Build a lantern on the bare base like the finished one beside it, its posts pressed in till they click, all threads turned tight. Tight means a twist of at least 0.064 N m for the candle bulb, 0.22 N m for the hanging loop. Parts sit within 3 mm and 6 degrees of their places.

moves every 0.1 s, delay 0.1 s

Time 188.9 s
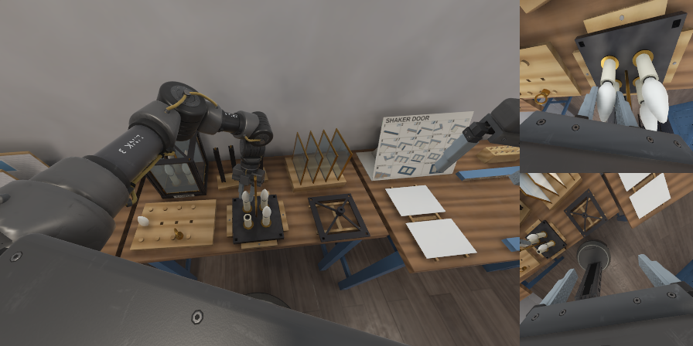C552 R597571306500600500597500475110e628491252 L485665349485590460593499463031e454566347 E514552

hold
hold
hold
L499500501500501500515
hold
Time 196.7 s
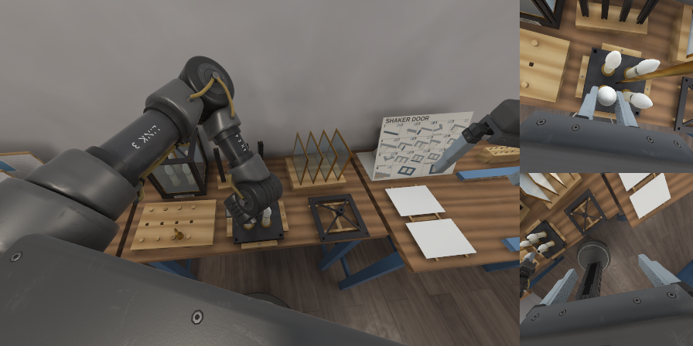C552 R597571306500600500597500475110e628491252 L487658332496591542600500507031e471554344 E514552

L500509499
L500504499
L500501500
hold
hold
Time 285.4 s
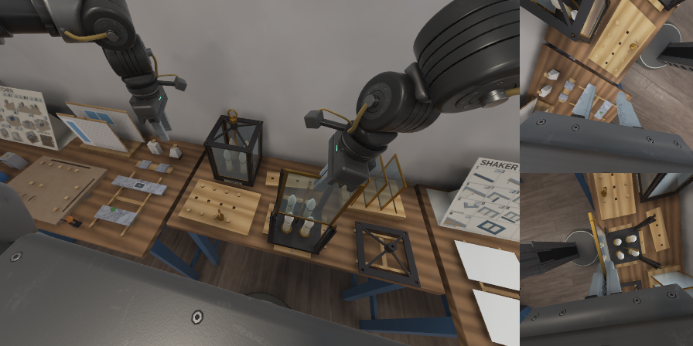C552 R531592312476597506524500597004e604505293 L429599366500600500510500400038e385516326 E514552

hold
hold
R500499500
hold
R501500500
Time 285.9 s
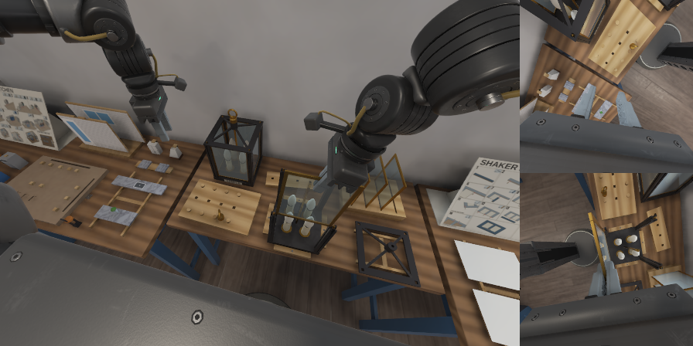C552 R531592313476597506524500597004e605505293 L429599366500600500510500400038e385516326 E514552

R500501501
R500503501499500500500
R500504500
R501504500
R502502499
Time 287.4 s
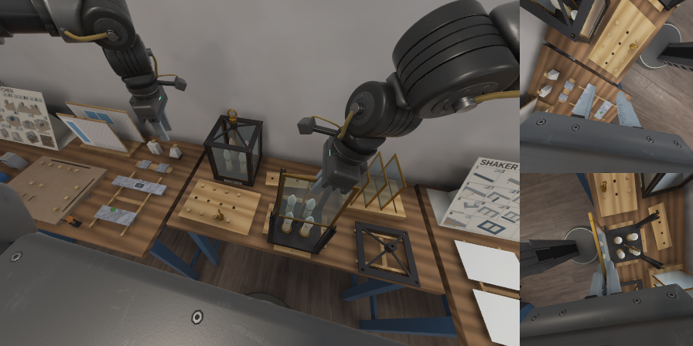C552 R530595313479598504524501597004e601506295 L429599366500600500510500400038e385516326 E514552

R498538500
R499548500e494532520
R500547501e494533518
R500547500e495537517
R500546499e496539515
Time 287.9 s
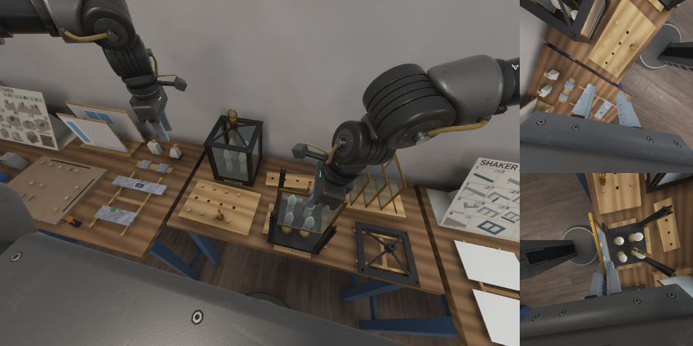C552 R530615313479598504524501597004e599523305 L429599366500600500510500400038e385516326 E514552

R500546499e497537512
R500546499e497538510
R500547499e496540509
R500543499e496536507
R501529499
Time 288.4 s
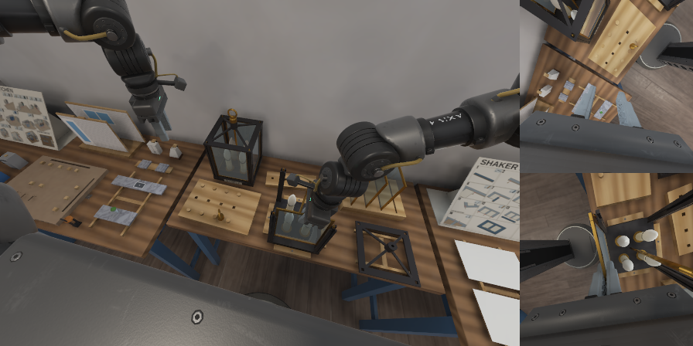C552 R530640313479598504524501597004e597543310 L429599366500600500510500400038e385516326 E514552

R501513500
R500503500
R500501500500500500524
hold
hold
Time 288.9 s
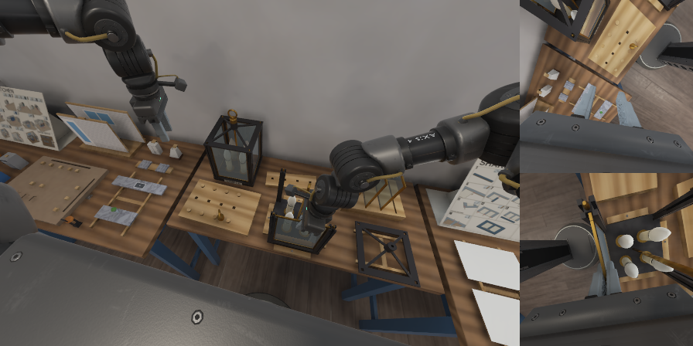C552 R530647313479598504524501597004e597547311 L429599366500600500510500400038e385516326 E514552

hold
R500500499
hold
hold
hold
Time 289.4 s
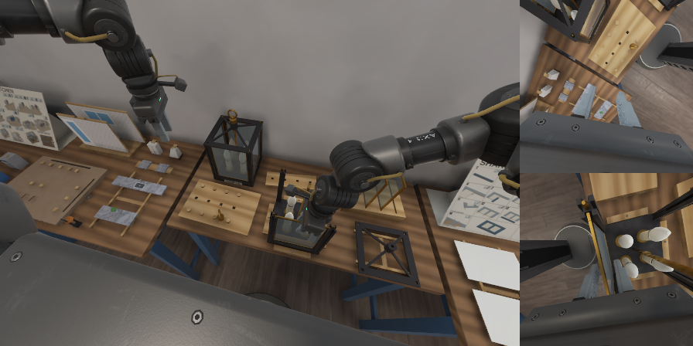C552 R530647313479598504524501597028e597547311 L429599366500600500510500400038e385516326 E514552

hold
R500480500
R503461502500501500500
R520458511500507500500
R539470520500513500500
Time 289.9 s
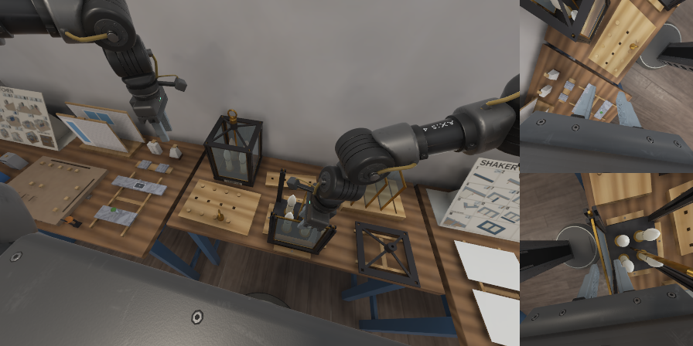C552 R531637314479598505526501597028e598541309 L429599366500600500510500400038e385516326 E514552

R553481528500519500500e543482474
R558490531500522500500e539489474
R559495533500525500500
R557496532500526500500
R557497532500529499500
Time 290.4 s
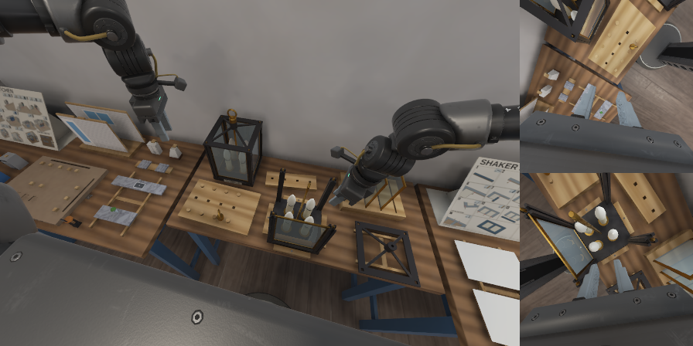C552 R561629330483598513564501577028e620533294 L429599366500600500510500400038e385516326 E514552

R557497531500530499500
R559498531500531499500e517500485
R558498530501530499500e512501489
R558498531501529499500e509503492
R559498531500529500500e505504496
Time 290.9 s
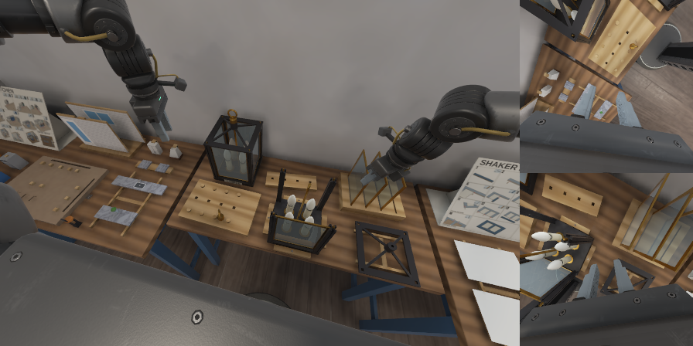C552 R589628345492598519593500538028e628534288 L429599366500600500510500400038e385516326 E514552

R557499530500528500500
R557500530500526499500
R556503529500523499500
R552505527500519499500
R542511522501514499500
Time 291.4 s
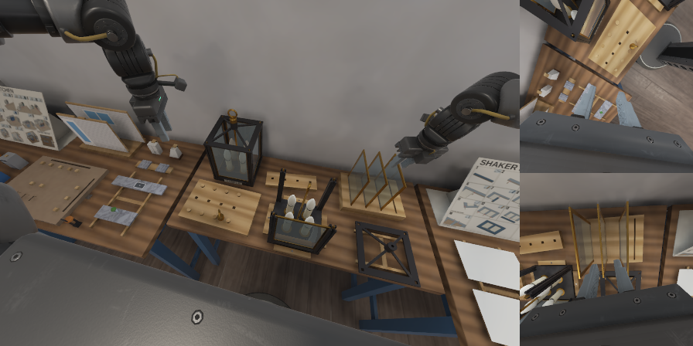C552 R622628361501598520599501489028e627539290 L429599366500600500510500400038e385516326 E514552

R531517517501510499500
R516521510500505499500
R505521504
R499514500
hold
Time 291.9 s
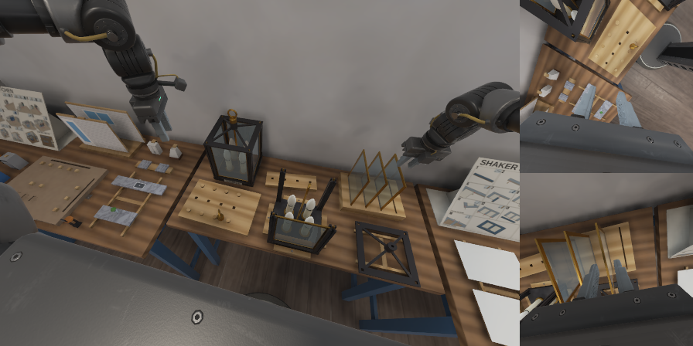C552 R630637366504598520598500480028e624547294 L429599366500600500510500400038e385516326 E514552

hold
hold
hold
R499511501e499504502
R498522500e498511504
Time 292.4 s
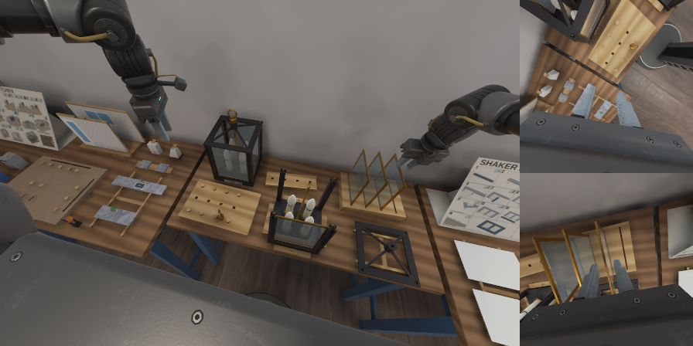C552 R630639366504598520598500480028e624547295 L429599366500600500510500400038e385516326 E514552

R498527500e497517504
R499525500e496516503
R500519499
R500508501
hold
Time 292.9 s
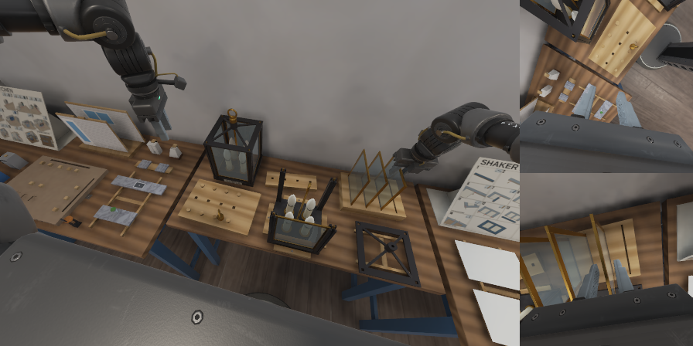C552 R630649366504598520598500480028e622554296 L429598366500600500510500400038e385516326 E514552

hold
R500500500501500500472
hold
R501500499500500500500
hold
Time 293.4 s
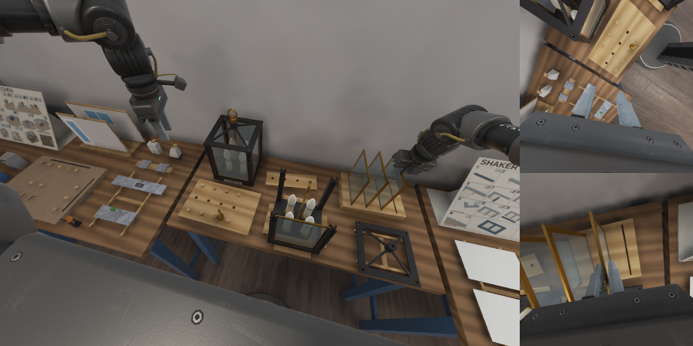C552 R630650366504598521598500480004e622554296 L429598366500600500510500400038e385516326 E514552

hold
hold
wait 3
R499499500
hold
hold
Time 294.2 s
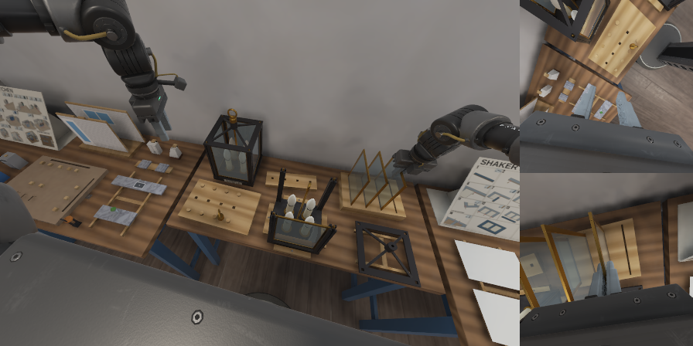C552 R630649366504598520598500480004e622554296 L429598366500600500510500400038e385516326 E514552

hold
R500489499
R500478499
R500465500
R499455499
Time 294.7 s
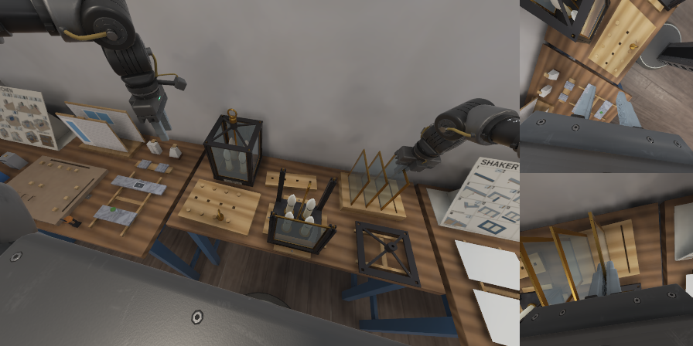C552 R630644366504598520598500480004e623551295 L429598366500600500510500400038e385516326 E514552

R499444494
R498438489e510458485
R497436486e509457483
R494437484e508460481
R485441481500497500500e506462480
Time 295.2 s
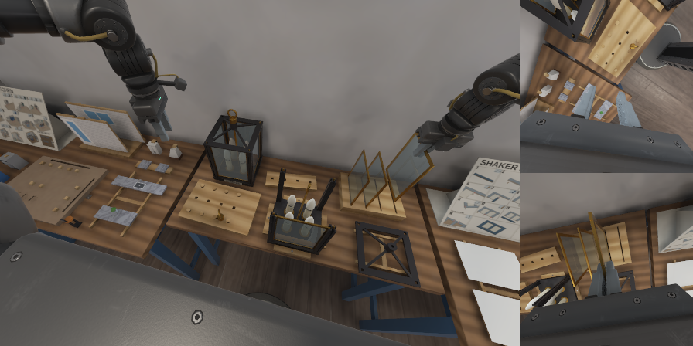C552 R628612361504598520598500480004e628529287 L429599366500600500510500400038e385516326 E514552

R474445480500493500500e505464479
R460454478500485500500e503469481
R449464478501478500500e502475484
R442474479501471501500e499481489
R439481482500467501500e495484495
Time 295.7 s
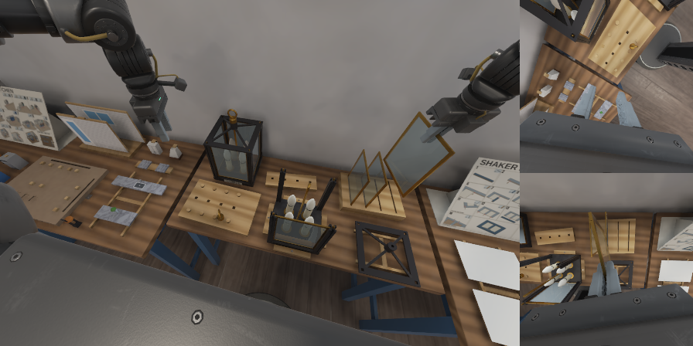C552 R611591351500598522600499504004e630517279 L429599366500600500510500400038e385516326 E514552

R438486487500464501500e489487503
R438489492501463501500e484488510
R438491497501464501500e479490516
R437492502501464501500e472491521
R437495507500464500500e465493526
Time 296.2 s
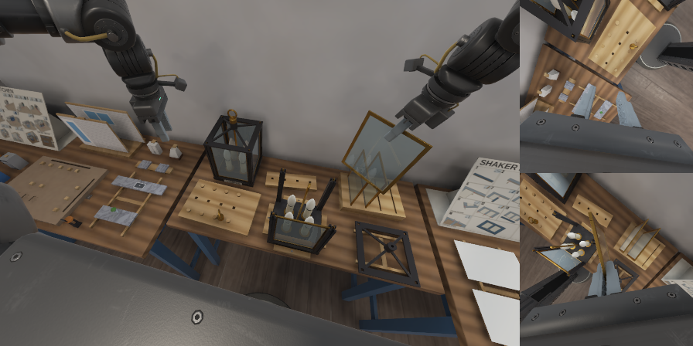C552 R579585347485597518577500563004e623510281 L429599366500600500510500400038e385516326 E514552

R437496512501465501500e459495529
R439498514501469501500e457496528
R445501514501475501500e457498526
R455505511500481500500
R466509508500487500500
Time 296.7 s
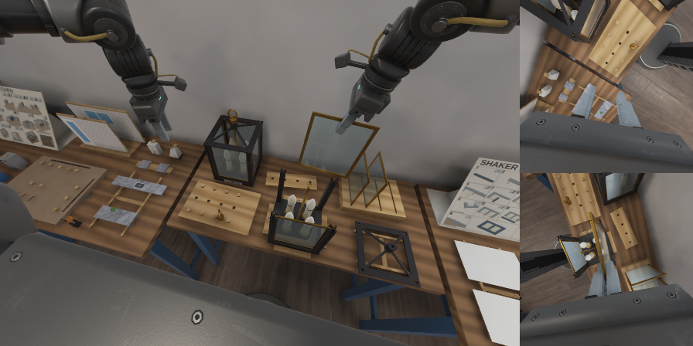C552 R549585353477597508533500594004e603507295 L429599366500600500510500400038e385516326 E514552

R482513504501493501500
R495514501501498501500
R502511499
R503505499
R501501499
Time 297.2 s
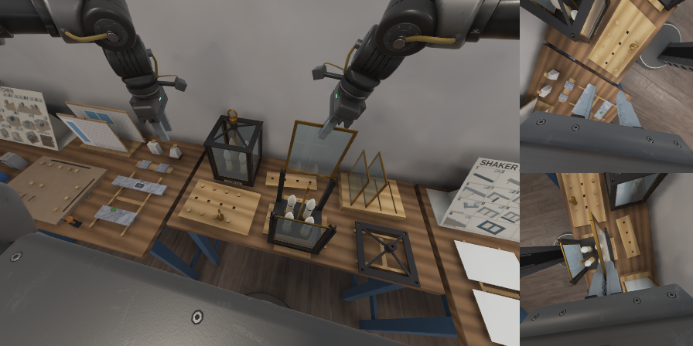C552 R542592355476597506524500597004e595512301 L429599366500600500510500400038e385516326 E514552

hold
hold
hold
hold
hold
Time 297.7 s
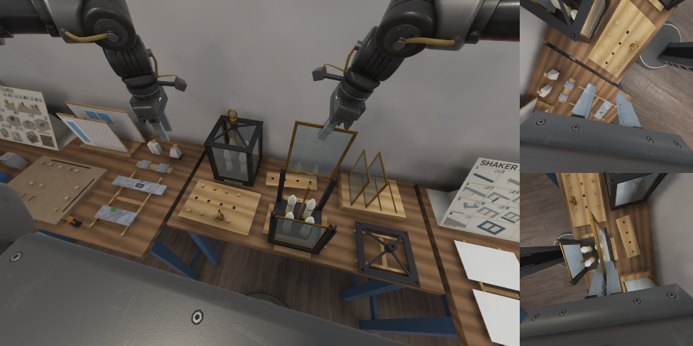C552 R542592355476597506524500597004e596512301 L429599366500600500510500400038e385516326 E514552

hold
R501499499
hold
hold
hold
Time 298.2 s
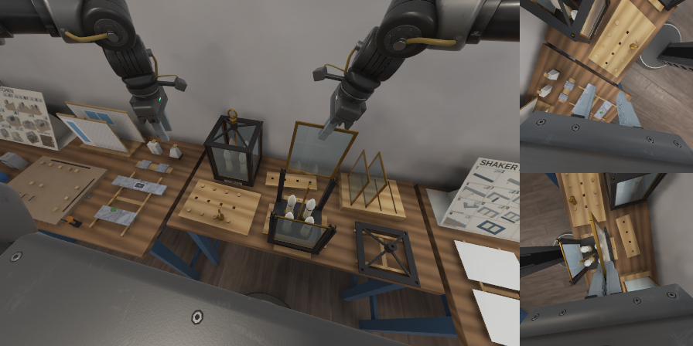C552 R542592355476597506524500597004e596512301 L429599366500600500510500400038e385516326 E514552

R500501500
R500502501
R500504501
R500504500
R501502499
R502500499
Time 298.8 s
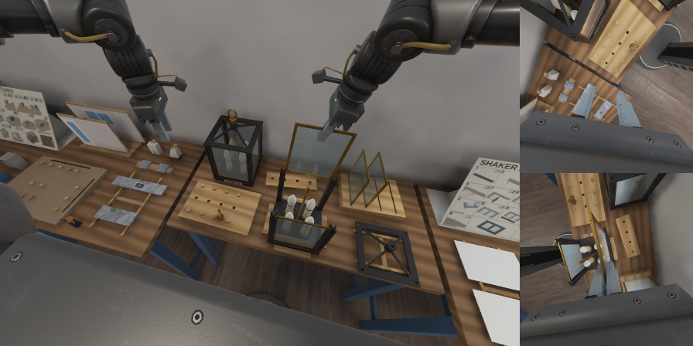C552 R542594355476597506524500597004e596513302 L429599366500600500510500400038e385516326 E514552

R499500499499500498500
R496501500499500496500
hold
R498500500
hold
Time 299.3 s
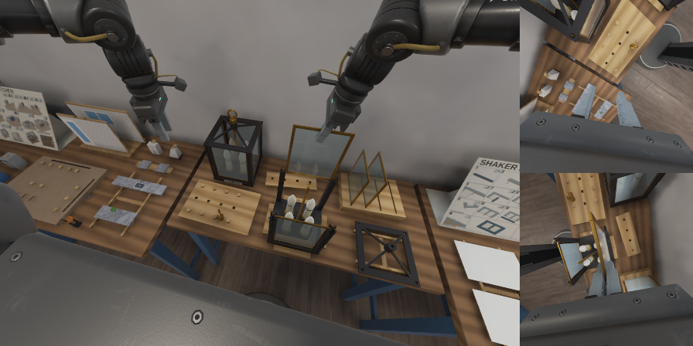C552 R541595356480598505524500597004e593513303 L429599366500600500510500400038e385516326 E514552

hold
hold
R500518499
R499538500
R499549500e500530512
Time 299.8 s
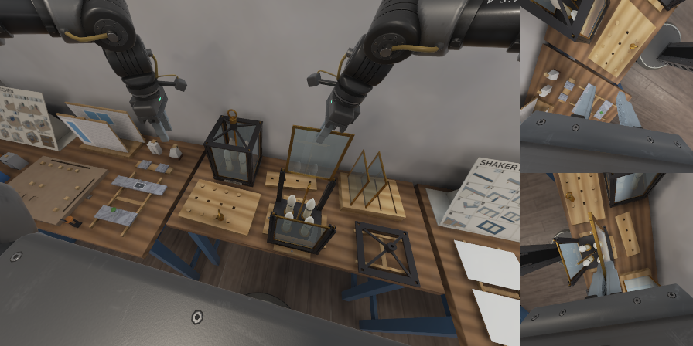C552 R541597356479598505524500597004e593514304 L429599366500600500510500400038e385516326 E514552

R500546500e499527510
R500546499e500528509
R500546499e499530509
R500545499e497532509
R500546499e496532508
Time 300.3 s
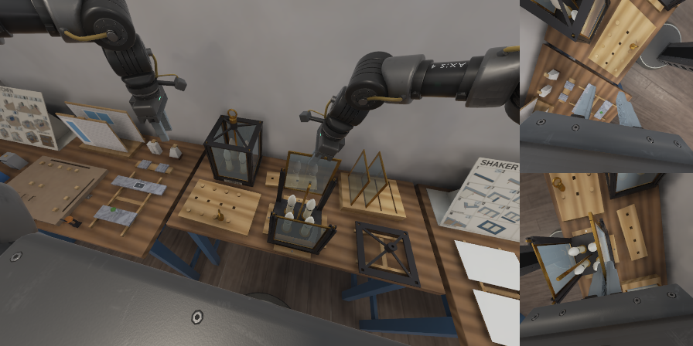C552 R541625356480598505524500597004e593533310 L429599366500600500510500400038e385516326 E514552

R500547499e495532507
R501543499e496530505
R500529499e497523503
R500513499e498510501
R500502500
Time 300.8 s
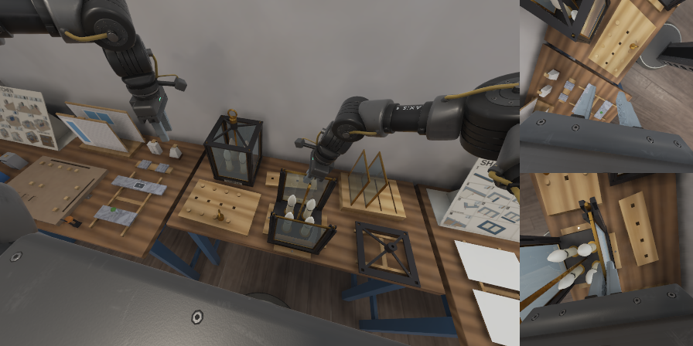C552 R541646355479598505524500597004e591546312 L429599366500600500510500400038e385516325 E514552

R500501499500500500524
hold
hold
hold
hold
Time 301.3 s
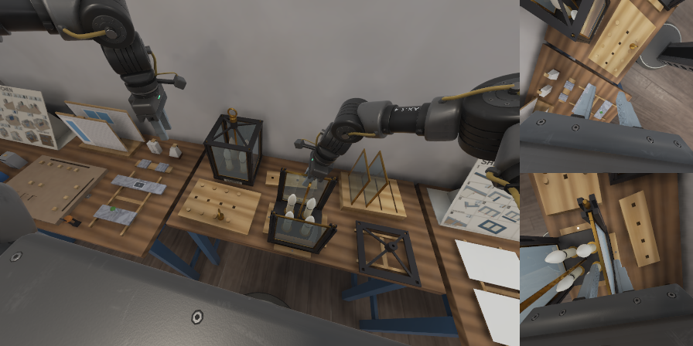C552 R541645356479598505524500597028e591546312 L429598366500600500510500400038e385515326 E514552

hold
R500479500
R504460501500498499500
R522458505500485496500
R543469508499471492500
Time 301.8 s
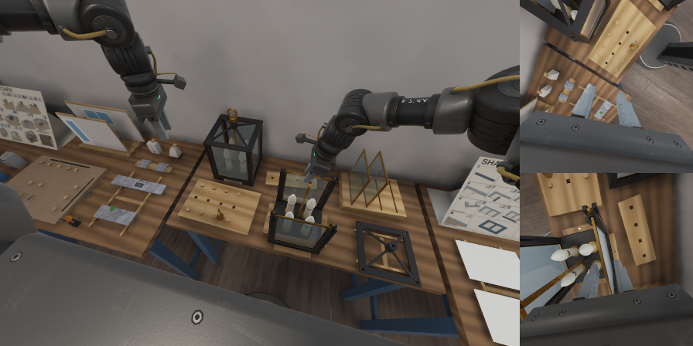C552 R542635356480598504521500598028e593537311 L429598366500600500510500400038e385515326 E514552

R554479512500463490500
R554488513501460490500e496490499
R550495513503459490500e503504500
R548498513504458490500e509509499
R548498513506458490500e515506496
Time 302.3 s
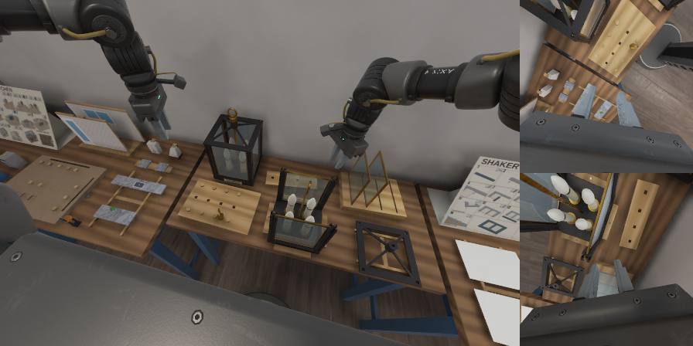C552 R568627362497600499455500589028e593532309 L429598366500600500510500400038e385515325 E514552

R549498514508458491500e523503492
R550500515509459493500e530505489
R551503516509461494500e534508486
R545510514508468496500e531513487
R534516511506476498500e525516489
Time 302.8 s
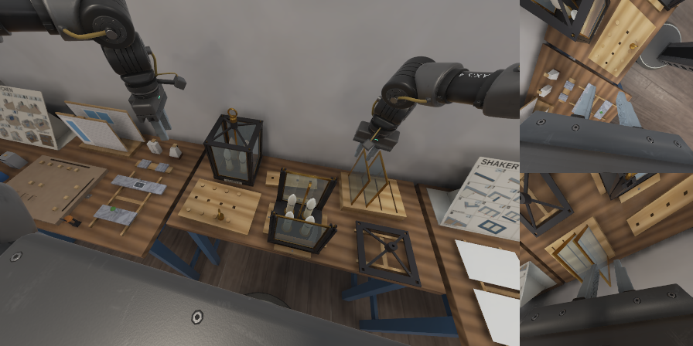C552 R594628370506599515407500536028e608536304 L429598366500600500510500400038e385515326 E514552

R518520506504487499500e515520495
R506521502e507520499
R499514500
R499505500500500500500
hold
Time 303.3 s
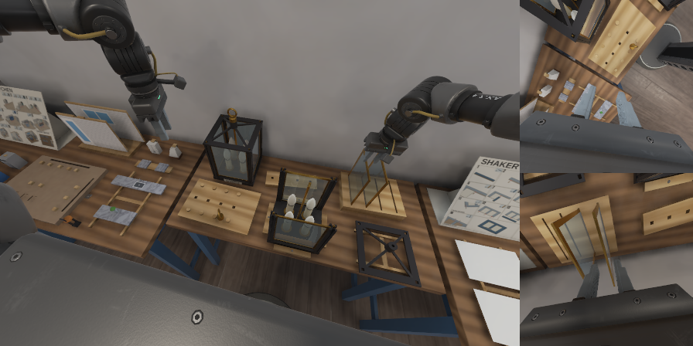C552 R601636372504598520402500521028e611543303 L429598366500600500510500400038e385515326 E514552

hold
R500510500
R499521501
R499528501500499500500
R500525501
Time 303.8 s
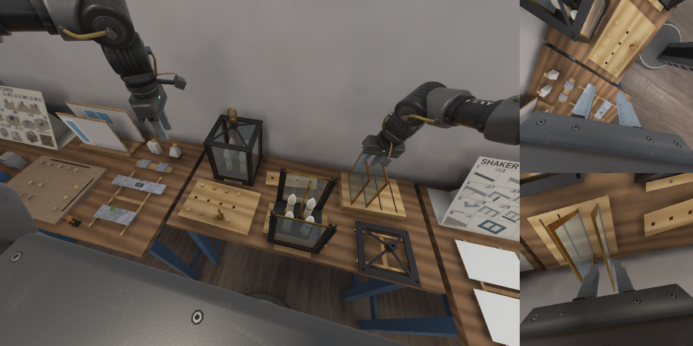C552 R601642372504598520402500520028e610548304 L429598366500600500510500400038e385515326 E514552

R500518500
R500509499
R500504499
hold
hold
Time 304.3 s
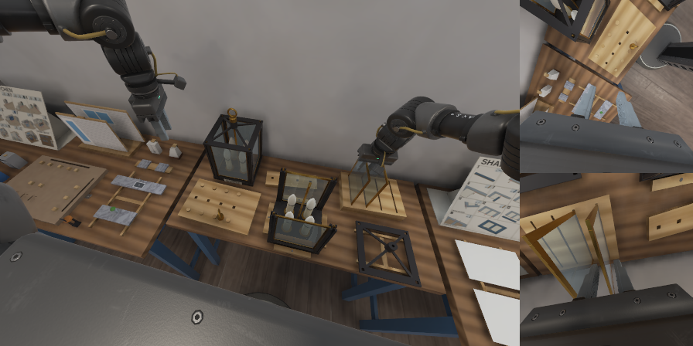C552 R601649372504598520402500520028e610552305 L429598366500600500510500400038e385515326 E514552

R500499500500500500472
hold
hold
hold
hold
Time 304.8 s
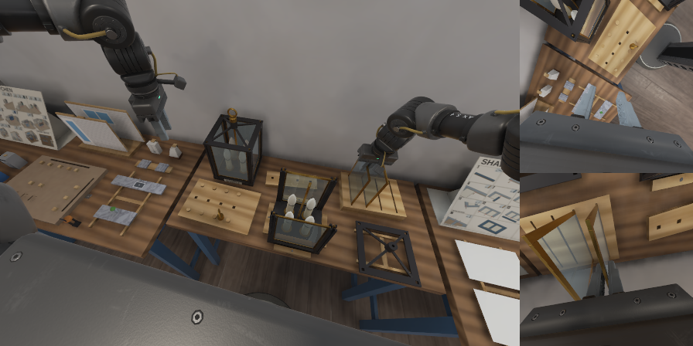C552 R601649372504598520402500520004e610552304 L429598366500600500510500400038e385515326 E514552

R500500500
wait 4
R499500501
hold
hold
hold
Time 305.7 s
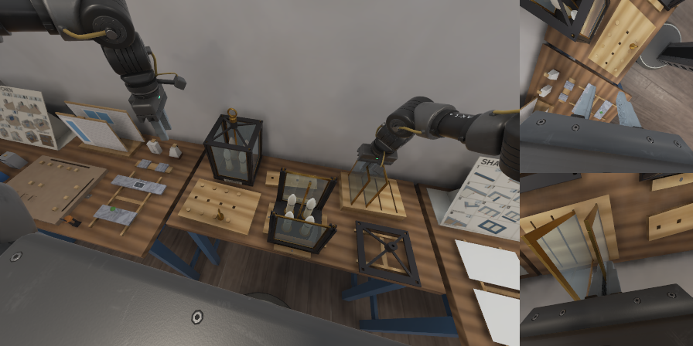C552 R601649373504598520402500520004e609552305 L429598366500600500510500400038e385515326 E514552

R500491500
R500479500
R500465500
R498456499
R491446500
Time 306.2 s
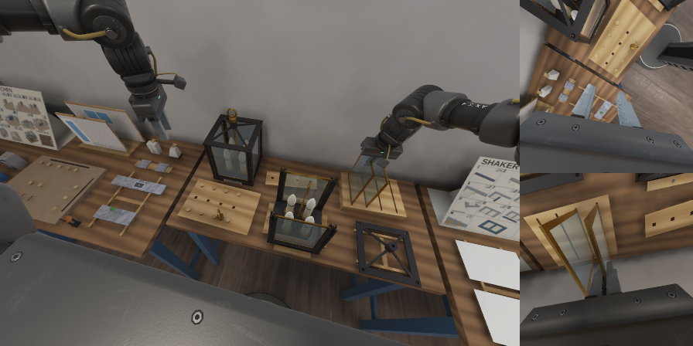C552 R600637372504598520402500520004e611544303 L429598366500600500510500400038e385515325 E514552

R483439500
R476438500
R474441501500501500500e484461499
R469444503
R463447504
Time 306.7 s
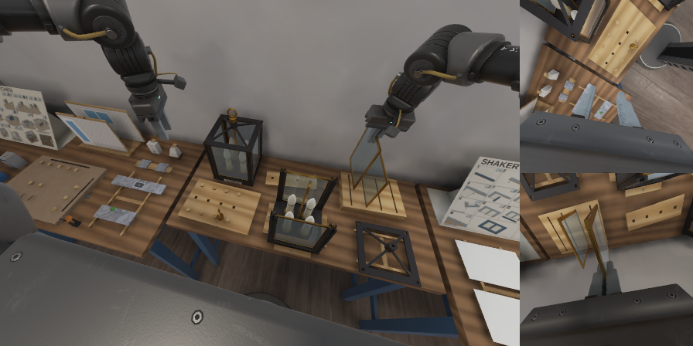C552 R589606373504598520402500521004e605524302 L429598366500600500510500400038e385515326 E514552

R455455507499501500500
R448462509
R443472507
R440479501e456483505
R441484488499501500500e464482500
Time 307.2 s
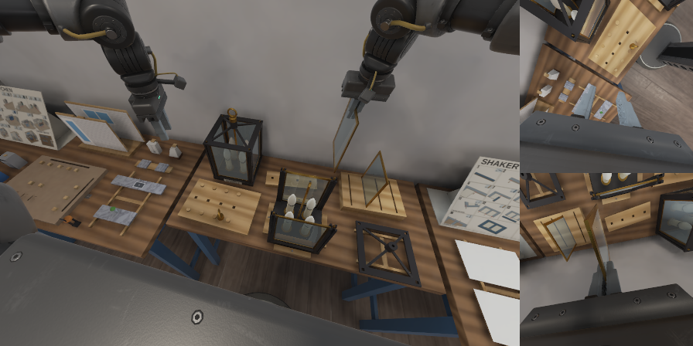C552 R562589376504598519402500522004e583514306 L429598366500600500510500400038e385515325 E514552

R444487476e474480495
R447490466e483479492
R451493459500501500500e488482492
R453494455e488480490
R456495455499501501500e486481490
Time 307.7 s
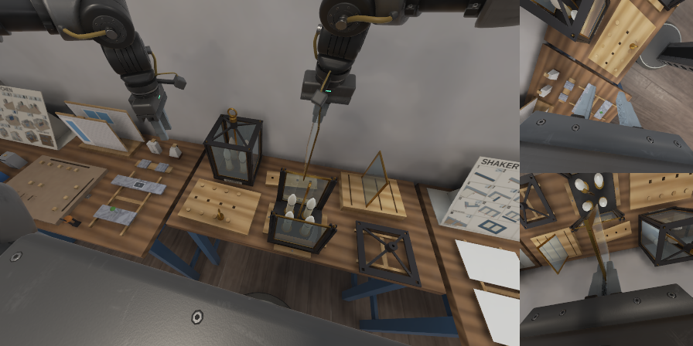C552 R534584359505598518403500524004e573504303 L429598366500600500510500400038e385515326 E514552

R458496457e485485492
R461497460
R470503471499500500500
R479509482
R489515491
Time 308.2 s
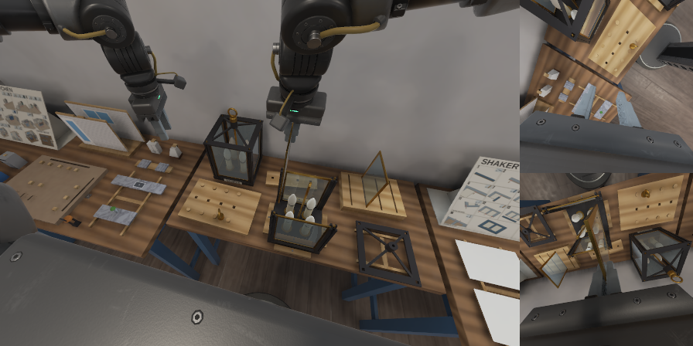C552 R517584343505598517403500524004e567500301 L429598366500600500510500400038e385515326 E514552

R497516497
R501512500
R501506500
hold
hold
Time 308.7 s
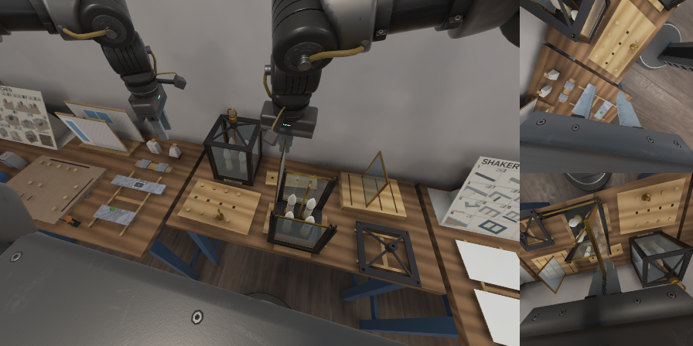C552 R515591342504598517403500524004e565504303 L429598366500600500510500400038e385515325 E514552

hold
hold
hold
R501500500
R501502500499500500500
